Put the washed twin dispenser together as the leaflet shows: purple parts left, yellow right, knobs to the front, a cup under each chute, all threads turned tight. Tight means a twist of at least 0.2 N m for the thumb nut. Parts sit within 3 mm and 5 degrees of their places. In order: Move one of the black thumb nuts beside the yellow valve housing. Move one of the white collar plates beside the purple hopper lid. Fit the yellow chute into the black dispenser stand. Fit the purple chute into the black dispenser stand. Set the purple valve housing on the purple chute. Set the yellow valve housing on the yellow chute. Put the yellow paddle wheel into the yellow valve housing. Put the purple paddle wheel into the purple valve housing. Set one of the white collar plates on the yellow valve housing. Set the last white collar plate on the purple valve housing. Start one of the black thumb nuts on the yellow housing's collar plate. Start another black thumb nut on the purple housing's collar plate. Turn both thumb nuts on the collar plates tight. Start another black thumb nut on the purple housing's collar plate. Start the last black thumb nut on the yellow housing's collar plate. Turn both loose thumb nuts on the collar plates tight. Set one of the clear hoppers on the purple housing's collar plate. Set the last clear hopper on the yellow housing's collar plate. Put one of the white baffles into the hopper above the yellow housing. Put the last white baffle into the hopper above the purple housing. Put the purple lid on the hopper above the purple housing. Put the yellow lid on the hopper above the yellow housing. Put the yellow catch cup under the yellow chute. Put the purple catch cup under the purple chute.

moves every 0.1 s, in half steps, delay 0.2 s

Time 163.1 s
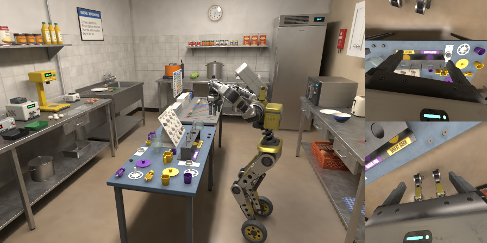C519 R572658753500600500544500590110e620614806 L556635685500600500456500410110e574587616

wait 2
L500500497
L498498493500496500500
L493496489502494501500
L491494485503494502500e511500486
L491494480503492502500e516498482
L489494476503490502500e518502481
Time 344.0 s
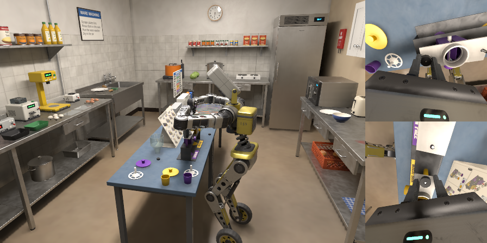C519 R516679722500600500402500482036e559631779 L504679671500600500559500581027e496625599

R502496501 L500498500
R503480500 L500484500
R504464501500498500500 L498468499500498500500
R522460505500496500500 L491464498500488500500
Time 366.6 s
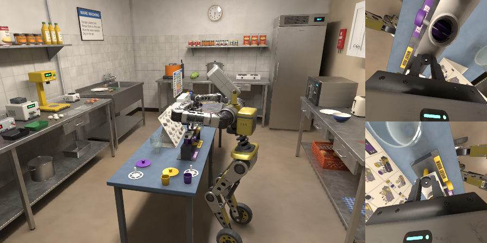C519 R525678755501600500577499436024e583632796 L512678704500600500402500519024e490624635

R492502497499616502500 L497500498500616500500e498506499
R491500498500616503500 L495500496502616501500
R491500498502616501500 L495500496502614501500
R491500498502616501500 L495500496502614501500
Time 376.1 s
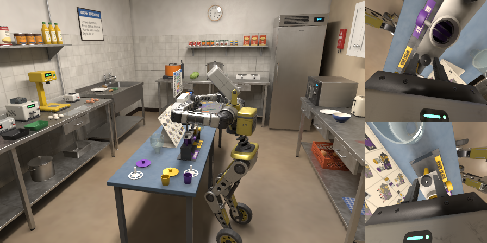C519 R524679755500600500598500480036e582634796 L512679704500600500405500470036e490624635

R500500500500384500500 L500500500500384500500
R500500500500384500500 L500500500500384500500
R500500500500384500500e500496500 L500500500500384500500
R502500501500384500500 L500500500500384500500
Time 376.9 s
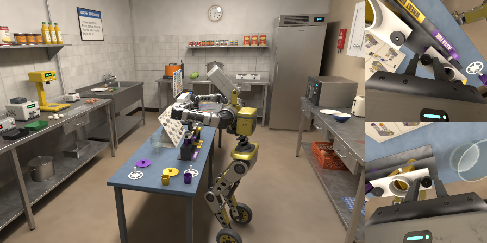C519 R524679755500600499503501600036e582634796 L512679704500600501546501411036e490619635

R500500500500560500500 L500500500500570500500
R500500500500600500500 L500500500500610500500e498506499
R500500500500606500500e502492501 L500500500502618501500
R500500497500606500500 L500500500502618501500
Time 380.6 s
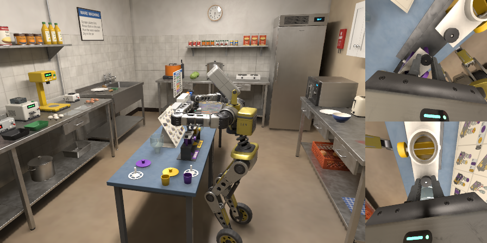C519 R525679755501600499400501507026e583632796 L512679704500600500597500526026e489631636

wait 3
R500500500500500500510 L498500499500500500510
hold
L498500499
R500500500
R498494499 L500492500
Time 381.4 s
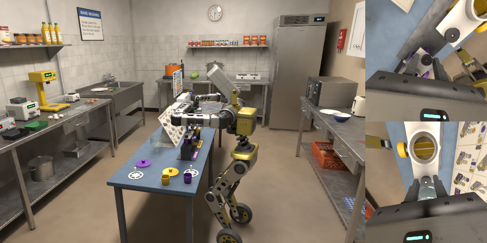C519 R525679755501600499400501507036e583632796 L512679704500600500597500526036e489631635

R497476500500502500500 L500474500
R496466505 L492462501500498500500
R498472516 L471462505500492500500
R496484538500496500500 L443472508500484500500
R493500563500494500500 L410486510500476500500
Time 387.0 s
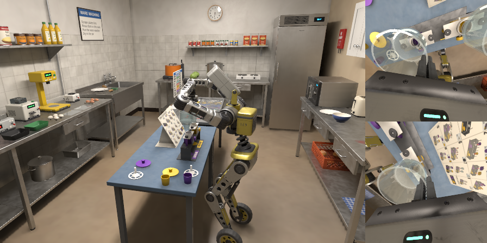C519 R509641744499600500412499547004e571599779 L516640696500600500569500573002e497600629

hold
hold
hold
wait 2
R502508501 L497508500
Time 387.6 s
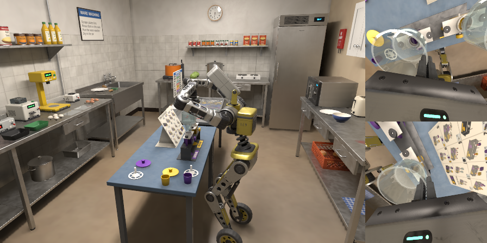C519 R509641744499600500412499547004e571599779 L518641697500600500569500573002e497600629

R502518501 L496518502
R500522500 L497522500
R500522500 L500522500
R501522498 L501522498
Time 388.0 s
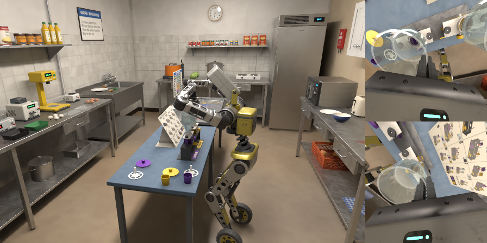C519 R509645744499600500412499547004e571600780 L517645697500600500569500573002e496602629

R500522500 L500522500
R500514500 L500514500
hold
L500500500
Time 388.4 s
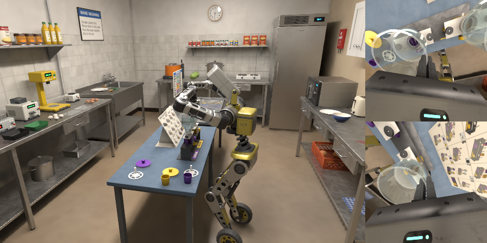C519 R509648744499600500412499547004e571602781 L517648697500600500569500573002e495604629

hold
R500502500500500500522 L500500500500500500524
hold
hold
hold
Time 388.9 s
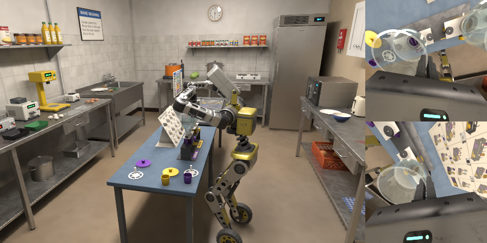C519 R509649744500600500412500547025e571602781 L517648697500600500569500573026e495604629

L500498500
L500484500
L499466502e508480499
L496450502e513472500
R500496500 L489444501
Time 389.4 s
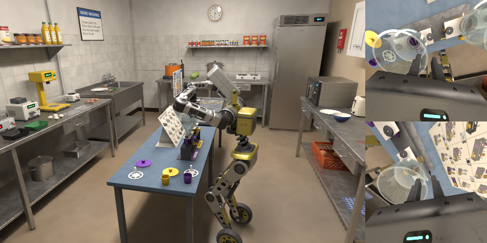C519 R509649744500600500412500547026e571602781 L517646697500600500569500573026e496602629

R500480500 L461450505
R501458498 L431460509e505492504
R500440490 L409468512e509484505
R499430482 L395474514e507488511
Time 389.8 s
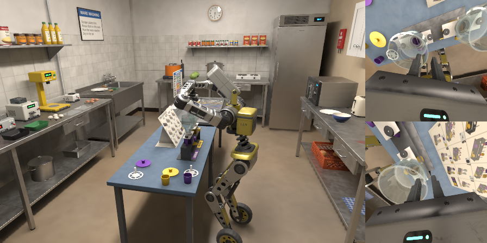C519 R509646744499600500412499547026e572600780 L511635698500600500569500573026e498599629

R494432462e490452454 L389478514e500498523
R488442447e489444440 L390482513e500504533
R487458452e489456443 L403484510e500502536
R488474467e490476461 L419486509
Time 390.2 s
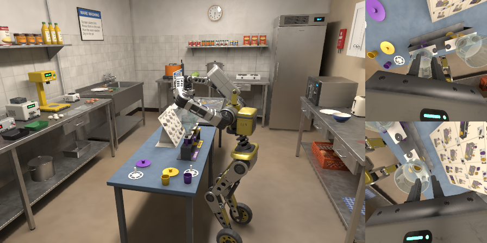C519 R508631738500600500412500547026e570590771 L488629701501600500569499573026e498597634

R494488485498500499500 L441490510
R498496496 L462496506
L482498504
L494500501
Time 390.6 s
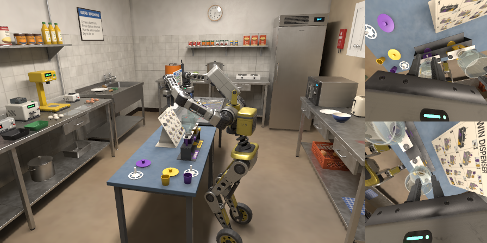C519 R506626732500600500412500547026e568587765 L473626702501600500569499573026e499598641

hold
hold
B499500498
B495500491
B490500480
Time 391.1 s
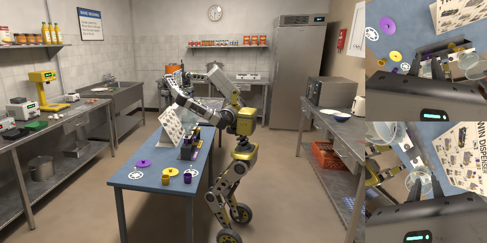C519 R506626732500600500412500547026e569587765 L471626702500600500569500573026e499598641

L503498502 B486500469
R503500502 B481501459
R502500501500502500500 B476501451
B473501443
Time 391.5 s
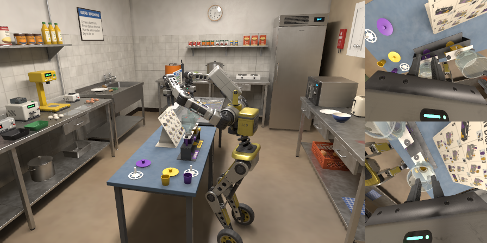C519 R515626736500600500415500553026e582587765 L478626709500600500574500568026e502598648

R503498500 L503498500 B470502436
B467503430
B465503426
B464502424
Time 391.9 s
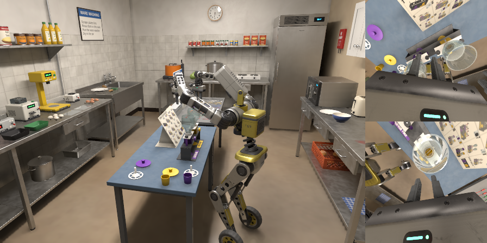C519 R539626744500600500427501568026e611587760 L497626724500600500585500553026e510598660

L502500501 B463502422
B463503422
B463503423
B465502426
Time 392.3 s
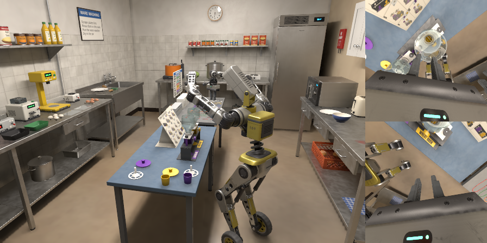C519 R571626748500600499445500584026e645587745 L526626738500600500595500532026e523598673

R500500500 B467502430
B470502436
B473502442
B477501450
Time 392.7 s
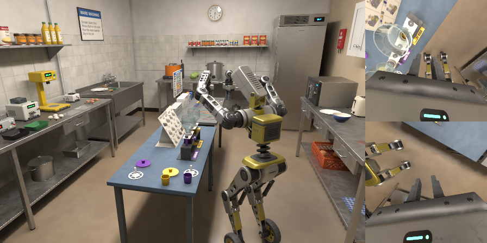C519 R604626743500600500467500594026e672587726 L558626745500600500600500508026e537598681

L497500500 B481501459
B485500469
R497500500 B490500479
R497500500 L497502500 B495500490
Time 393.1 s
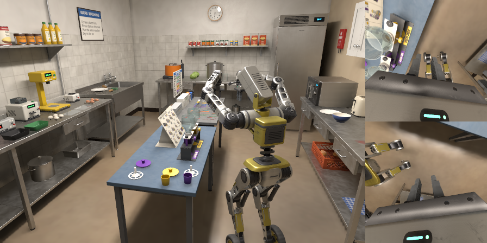C519 R619626738500600500479500598026e685587712 L573626745500600500600500496026e546598685

L497502500 B499500499
B500500508
B500500515
R498500499 B500500523
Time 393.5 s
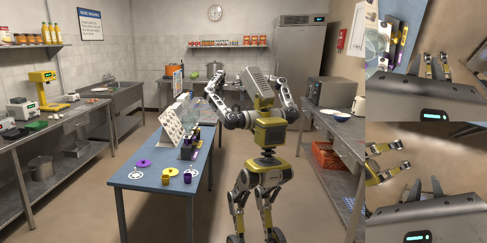C519 R622626737500600500481500598026e686587710 L576626745500600500600500493026e546598684

R497500500500498500500 L498500499 B500500530
B500500536
R498500499 B500500543
L498500499 B500500549
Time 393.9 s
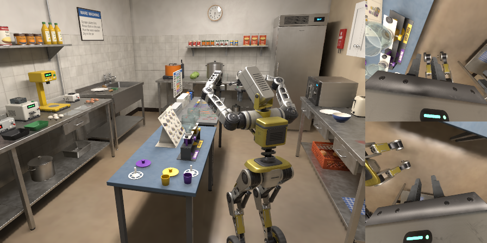C519 R613626735500600499473501596026e678587714 L567626740500600500600500501026e542598676

B500500555
B500500561
B500500566
R498500499 B500500570
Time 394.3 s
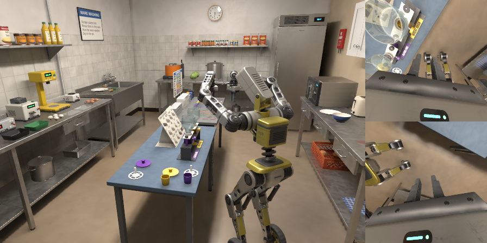C519 R596626730500600499458501591026e663587720 L550626728500600500599500517026e534598660

B500500573
L498500499 B500500576
B500500579
B500500581
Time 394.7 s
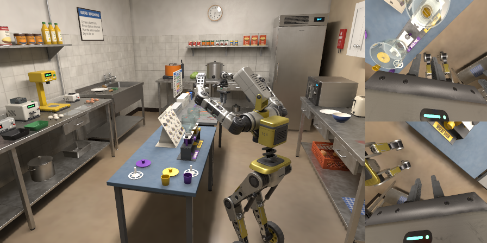C519 R572626717500600500437501578026e642587724 L528626703500600500591500540026e530598636

B500500583
R500500500 B500500583
B500500582
B500500581
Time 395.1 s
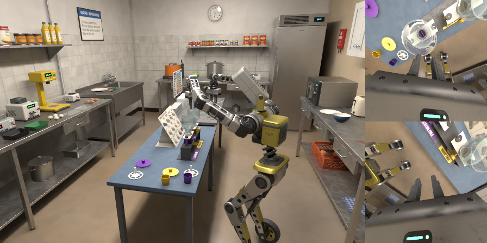C519 R551626699500600500419501559026e617587722 L512626674500600500578500562026e531598610

B500500580
B500500578
B500500575
B500500571
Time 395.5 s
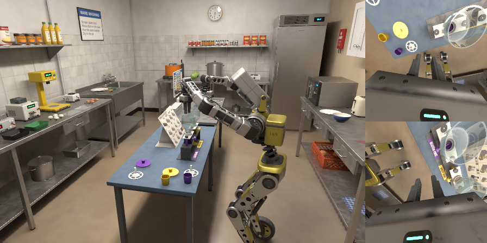C519 R538626679501600500409501540026e594587715 L505626646500600500563500578026e538598585

B500500567
B500500563
B500500558
B500500552
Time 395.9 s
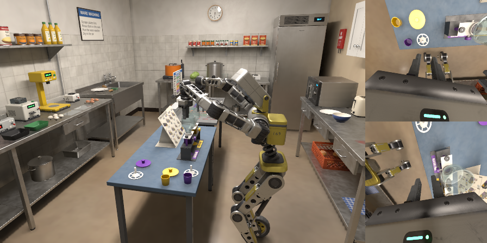C519 R529626657501600500402501520026e577587705 L504626618500600500545500589026e549598565

R500500503 L500500503 B500500545
B500500539
B500500532
B500500525
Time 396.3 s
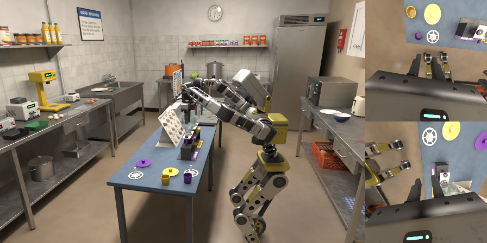C519 R526626640501600500400501505026e567587696 L507626598500600500531500595026e559598554

B500500518
R500500503 L500500503 B500500511
hold
hold
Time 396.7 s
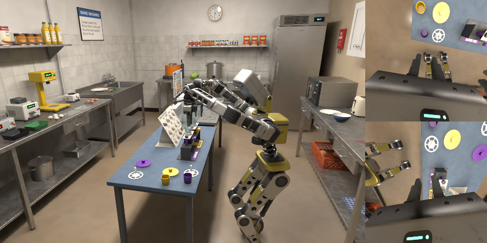C519 R525626632500600500400500498026e563587692 L509626589500600500524500597026e563598549

hold
hold
R498518499
R494540498
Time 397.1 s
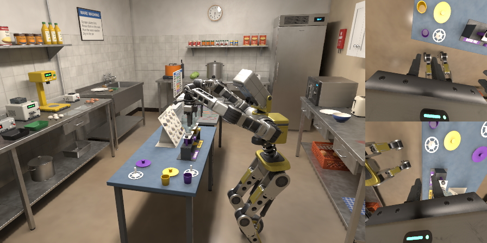C519 R525626632500600500400500497026e563587692 L509626589500600500524500597026e563598550

R489566494
R486588489500500500520
R482604484
R479612481
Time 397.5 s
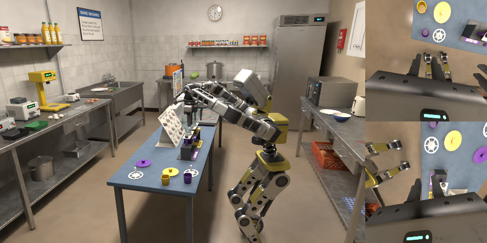C519 R524637631501600500400501497026e559592693 L509626589500600500524500597026e563598550

R479614478
R479612475
R480612471499498502500
R476612469
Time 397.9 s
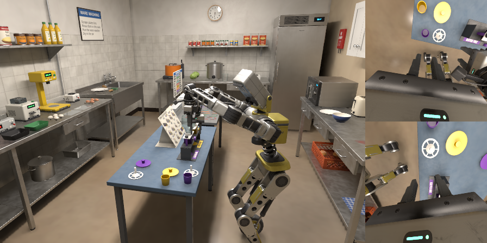C519 R519662627501600500400501497046e553603689 L509626589500600500524500597026e563598550

R475610467
R478604467
R481592469
R483578474
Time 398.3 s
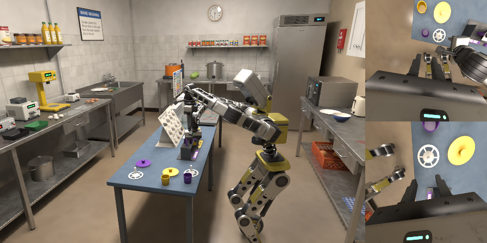C519 R514686620501600500400501497046e548617680 L509626589500600500524500597026e563598550

R489556481
R494536488
R497518495502500501500
R498506499
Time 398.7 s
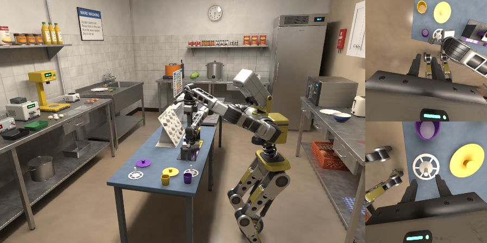C519 R511701615500600500400500497046e547625674 L509626589500600500524500597026e563598550

hold
hold
hold
hold
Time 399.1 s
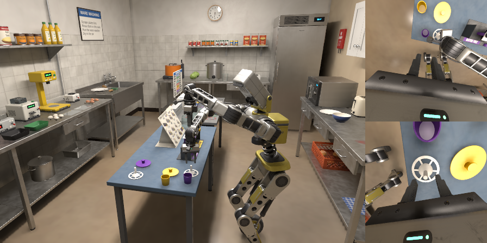C519 R511703615500600500400500496046e547626673 L509626589500600500524500597026e563598550

hold
R502518504
R503538505
R503546505
R502538501
R500524500
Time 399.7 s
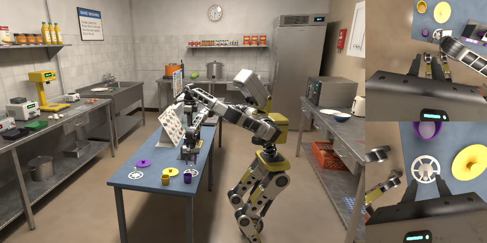C519 R511708615500600500400500496046e547629673 L509626589500600500524500597026e563598550

R500508500499498502500
hold
R500498500500500500460
R500500500500500500460
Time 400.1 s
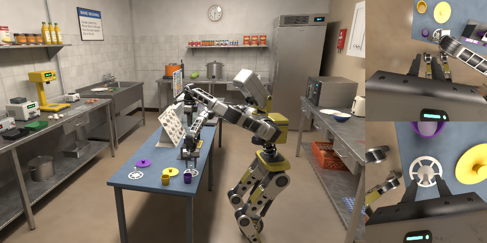C519 R511712616499600500400499496046e547631673 L509626589500600500524500597026e563598550

R500500500500500500471
R500500500
hold
hold
